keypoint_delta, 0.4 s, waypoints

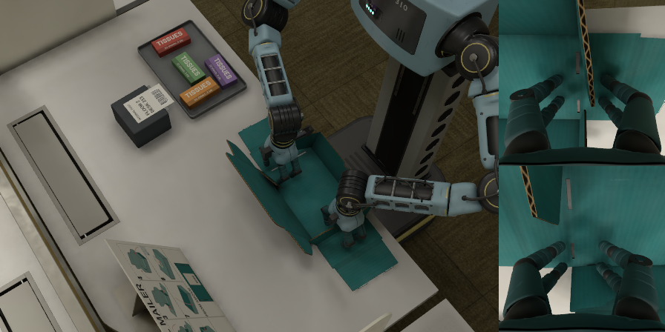R 53 1541 851, -3 100 -4, 53 -2 -85, 46, tips 18 -31 131, 19 31 131, -19 30 131, -19 -31 131. L 205 1549 680, -1 100 0, 53 1 -85, 51, tips 18 33 131, 19 -34 131, -19 -35 131, -19 34 131. Base. Camera 2316, -1 87 49, 100 2 0

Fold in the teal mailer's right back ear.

R484498576495504443502476441t500500500i500500500m500501500r500500500 L500511502503499495498500502t500499500i500496502m500501500r500498500 B500500500
